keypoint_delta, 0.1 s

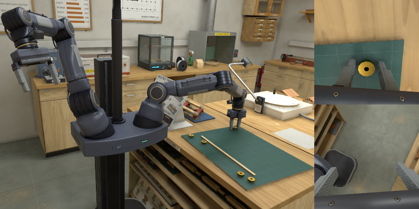R -381 234 826, 36 91 -20, -48 0 -88, 110. L 527 651 1475, 0 100 0, 96 0 29, 40. Base. Camera 675, 1 33 94, 100 -4 0

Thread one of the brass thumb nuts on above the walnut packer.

R500500500500500500500500500 L500500500478500493522500507 B500500500
